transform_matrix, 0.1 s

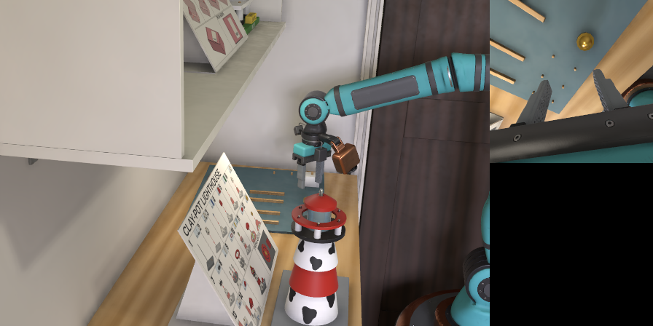R 568 173 862, 0 1 -100, -31 -95 -1, 59. Camera -151 1630 1557, 51 -78 -37, -83 -56 3
matrix: 0.949 -0.314 -0.004 0.568 -0.314 -0.949 0.007 0.173 -0.007 -0.006 -1.000 0.862; gripper: 0.059

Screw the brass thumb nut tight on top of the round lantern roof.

matrix: 0.949 -0.315 -0.001 0.587 -0.315 -0.949 -0.001 0.137 -0.001 0.001 -1.000 0.831
